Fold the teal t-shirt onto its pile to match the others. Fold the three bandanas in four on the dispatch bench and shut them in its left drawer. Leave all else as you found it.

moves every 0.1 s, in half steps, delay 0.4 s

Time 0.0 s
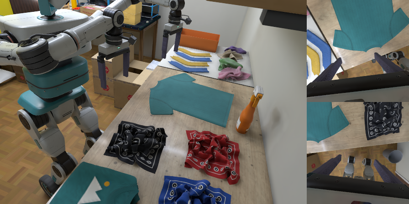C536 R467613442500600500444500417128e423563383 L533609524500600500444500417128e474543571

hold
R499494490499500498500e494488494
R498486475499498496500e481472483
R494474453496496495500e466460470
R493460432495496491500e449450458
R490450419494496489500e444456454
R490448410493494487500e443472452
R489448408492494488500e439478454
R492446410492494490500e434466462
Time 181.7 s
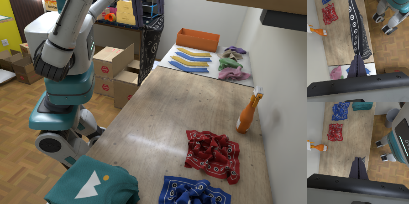C536 R490560470519594471410529533002e456512419 L515560540520594472411529534002e447543577

R525550493502498499500 L520552495
R538548487e520510491 L534548488
R545544484 L543546485500498500500
R547542483499500498500 L547542483501498497500
R547544483499500496500 L549542483502498495500
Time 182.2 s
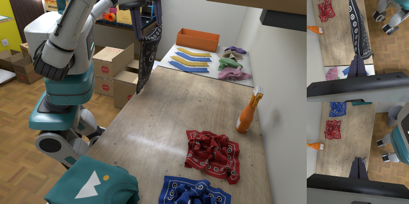C536 R491575471521593471410530532002e459513417 L515574541520594471410530532002e442551585

R549544483498500494500 L549544483504498492500
R549542483498498494500 L549546483504498492500
R547542483498498494500 L549544483502498493500
R545542484498500494500 L547544483502498493500
R547542483498500494500 L547544483503498490500e518508490
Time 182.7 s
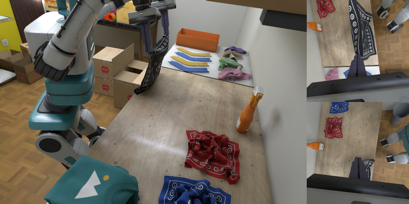C536 R503587467522593471410531532002e465516415 L527586537522594473410530531002e448554582

R547542483498500494500 L547544483503498490500
R547544483500500494500 L549542483504498492500
R547544483500500494500e516516503 L549546483502498493500
R547544483497500492500 L549546483501496491500
R546544486497500491500 L546546486500496489500
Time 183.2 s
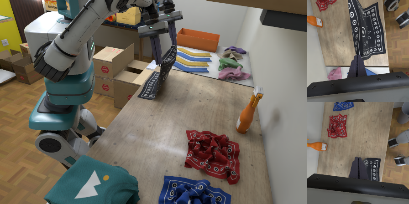C536 R516599462527591469412536531002e472521414 L540599532529593476412536531002e455558579

R547544483497498491500 L545544484500498489500
R547544483497498491500 L547544483502498489500
R547544483497500491500 L547544483502498487500
R547544483497500491500e529534498 L547544483500496487500e516516486
R545542484499500490500e533540491 L545544484500496489500
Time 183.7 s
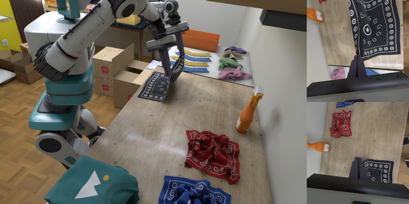C536 R529611458533589467415542530002e477526415 L553611528536590478414542530002e461563574

R542542485499500490500e532544489 L545544484500498489500
R538536487497500491500e526538495 L540538486500498489500
R534532488497500492500e522534496 L533532491501498491500
R528526490498498494500e521532493 L528526490502498493500
R523522492498498494500e515526495 L525522491500498494500
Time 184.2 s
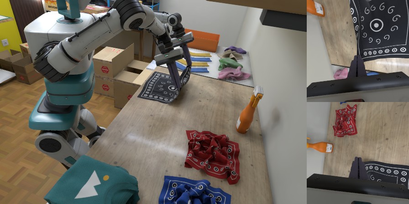C536 R541623453540585465418550529002e484534415 L566624523546587480418550528002e466568570

R517516494 L519516493
R513512495499500496500 L512514498501500496500
R508508497 L508506497
hold
hold
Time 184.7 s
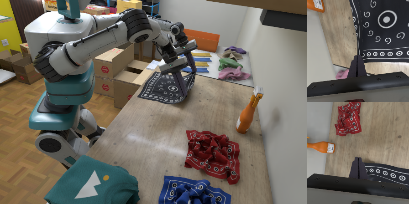C536 R549631450545582463421555527002e490544413 L574631520552583481421555527002e471573565

hold
hold
L500500500
R497498499 L497500499
hold
L500498500
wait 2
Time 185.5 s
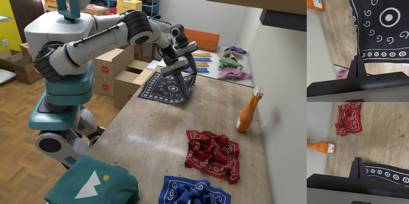C536 R551632450546581463422556527002e490545414 L576633520553583481422556528002e471574564

hold
R508504497499500498500 L508504499499500498500
R516508497499500496500e509518497 L518510498499500496500
R528516496498500494500e515532495 L529516498498498494500
R532516495498500494500 L532516499496498495500
R511498500500500500500 L512496504496502501500
